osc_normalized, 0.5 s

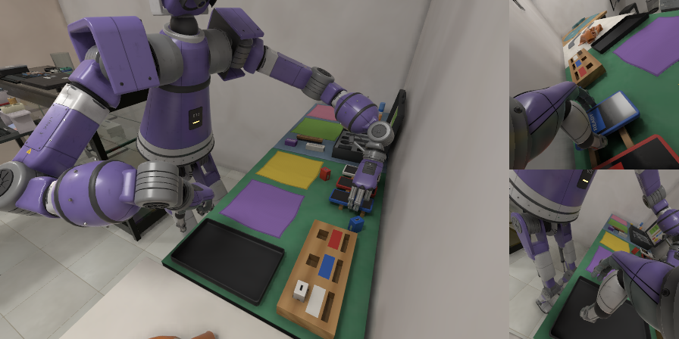R 260 -192 917, -17 -4 -99, -25 97 1, 64, tips 15 8 124, 24 86 126, 6 87 125, -10 41 66. L 514 247 831, 1 0 -100, -20 98 0, 58, tips 15 -11 124, 24 -84 125, 6 -84 125, -10 -41 59. Base. Camera 678 -409 1351, -57 61 -55, 74 67 -2

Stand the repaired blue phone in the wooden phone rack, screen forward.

[0.000, 0.000, 0.000, 0.000, 0.000, 0.000, -0.33, 0.000, 0.000, 0.000, 0.000, 0.000, 0.000, 0.000, 0.000, 0.000, 0.000, 0.000, 0.000, 0.090, -0.341, 0.297, 0.135, -0.552, 0.016, 0.10, 0.000, 0.000, 0.000, 0.000, 0.000, 0.000, 0.000, 0.000, 0.000, 0.000, -0.008, -0.015, 0.000, 0.000, 0.000]
